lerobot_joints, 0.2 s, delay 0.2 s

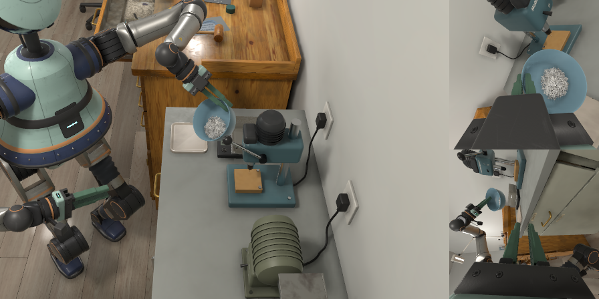R joints 34 64 -50 120 132 -32 -161, 392 -74 56, 21 95 -22, -3 -21 -98, 16. L joints 125 61 -104 126 61 -94 38, 485 323 199, 69 38 -61, -11 -79 -61, 5. Torso joints 258. Camera 1090 -424 1075, -42 52 -74, 73 68 7
{"right_j1.pos": 34.3, "right_j2.pos": 64.5, "right_j3.pos": -50.5, "right_j4.pos": 120.3, "right_j5.pos": 131.9, "right_j6.pos": -31.7, "right_j7.pos": -160.8, "right_grip.pos": 21, "left_j1.pos": 124.9, "left_j2.pos": 61.4, "left_j3.pos": -104.3, "left_j4.pos": 125.7, "left_j5.pos": 60.6, "left_j6.pos": -93.8, "left_j7.pos": 37.6, "left_grip.pos": 7, "t1.pos": 258.0}

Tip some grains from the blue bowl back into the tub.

{"right_j1.pos": 34.3, "right_j2.pos": 64.5, "right_j3.pos": -50.6, "right_j4.pos": 120.4, "right_j5.pos": 131.8, "right_j6.pos": -31.7, "right_j7.pos": -160.7, "right_grip.pos": 21, "left_j1.pos": 123.9, "left_j2.pos": 72.6, "left_j3.pos": -108.3, "left_j4.pos": 123.1, "left_j5.pos": 43.6, "left_j6.pos": -81.4, "left_j7.pos": 12.2, "left_grip.pos": 1, "t1.pos": 258.1}
